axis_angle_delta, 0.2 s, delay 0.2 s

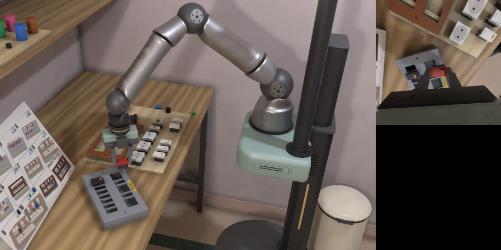R 508 310 95, -1 0 -100, -86 -51 1, 41. Base. Camera 23 1431 996, 19 -83 -53, -97 -24 2

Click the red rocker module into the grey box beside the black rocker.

position: 2.6 9.4 -0.8; rotation: 0.01 -0.07 1.00 8.1; gripper: 3.1
base: 0.0 0.0 0.0
